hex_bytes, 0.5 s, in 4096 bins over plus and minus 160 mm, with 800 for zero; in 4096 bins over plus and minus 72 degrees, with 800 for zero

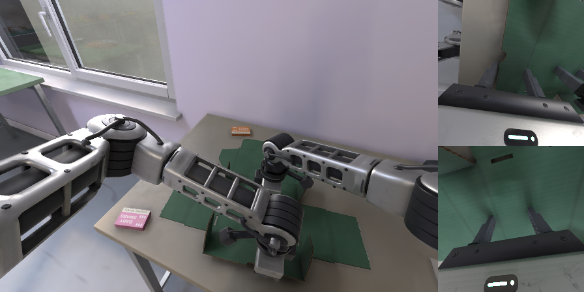R 141 513 378, 0 100 0, -25 0 -97, 69. L 104 493 212, 4 99 15, 25 -16 95, 55. Base. Camera 527, 0 62 79, 100 0 0

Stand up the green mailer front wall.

8008008008008008005D07ED9B770982F6AE7D2D00800800800
